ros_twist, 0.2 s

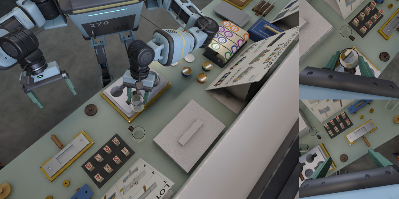R 512 -251 236, 41 7 -91, 18 -98 0, 110. L 560 28 157, 36 -20 -91, -48 -88 1, 55. Base. Camera 878 -17 818, -42 13 -90, 27 96 1

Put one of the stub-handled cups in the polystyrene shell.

right_twist: {linear: {x: 0.000, y: 0.000, z: 0.000}, angular: {x: 0.00, y: 0.00, z: 0.00}}
right_gripper: {position: 0.110}
left_twist: {linear: {x: -0.136, y: -0.090, z: 0.000}, angular: {x: 0.00, y: -0.01, z: -1.19}}
left_gripper: {position: 0.048}
cmd_vel: {linear: {x: 0.000, y: 0.000}, angular: {z: 0.00}}
